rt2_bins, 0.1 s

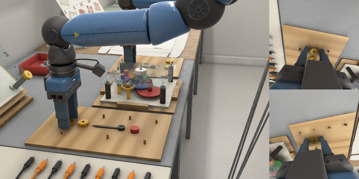R 517 -237 25, 0 0 -100, -1 -100 0, 42. L 572 209 25, 0 0 -100, 0 -100 0, 42. Base. Camera 231 913 440, 21 -89 -40, -97 -22 -1

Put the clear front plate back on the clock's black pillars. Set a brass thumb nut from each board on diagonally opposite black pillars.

0 128 128 128 128 128 128 142 128 128 128 128 128 128 140 128 128 128
